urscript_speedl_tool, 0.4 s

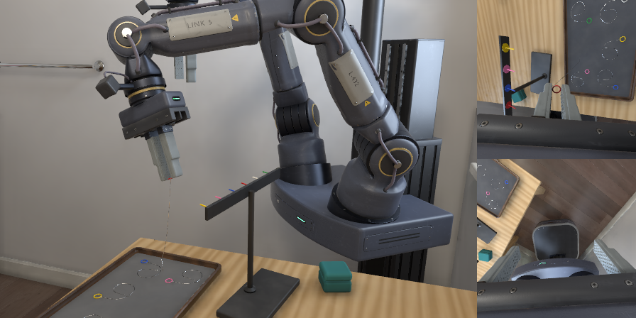R -122 54 967, 0 100 0, -34 0 94, 110. L -111 193 661, 30 92 -25, -80 38 46, 13. Camera 1191, 0 25 97, 100 -1 0

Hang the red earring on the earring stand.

speedl(in_tool([0.000, 0.000, 0.000, 0.00, 0.00, 0.00]), a=5) # right
rq_move(0) # right
speedl(in_tool([-0.075, -0.027, 0.009, 0.31, -0.01, 0.63]), a=5) # left
rq_move(230) # left
